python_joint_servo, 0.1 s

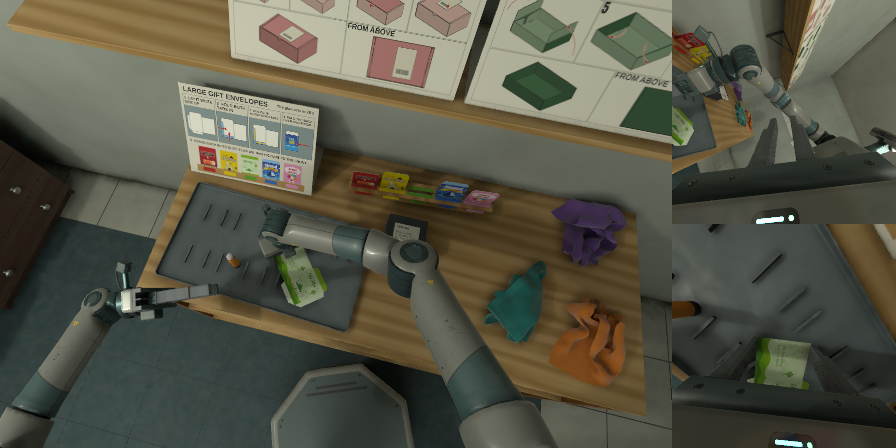R joints 63 -3 -90 60 -114 78 47, 617 98 16, 0 0 -100, 31 -95 0, 94. L joints 19 63 -40 96 -12 71 151, 472 258 306, -1 -98 18, -17 18 97, 24. Torso joints 820. Base. Camera 283 6 1131, 35 -5 -93, -12 -99 1
right.servo_j([1.098, -0.046, -1.572, 1.043, -1.998, 1.355, 0.819])
right.gripper.move(0.094)
left.servo_j([0.325, 1.091, -0.691, 1.670, -0.210, 1.242, 2.635])
left.gripper.move(0.024)
torso.move(0.820)
base.move(0.000, 0.000, 0.000)

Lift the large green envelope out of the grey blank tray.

right.servo_j([1.094, -0.049, -1.574, 1.035, -1.999, 1.351, 0.815])
right.gripper.move(0.092)
left.servo_j([0.326, 1.090, -0.691, 1.669, -0.210, 1.243, 2.635])
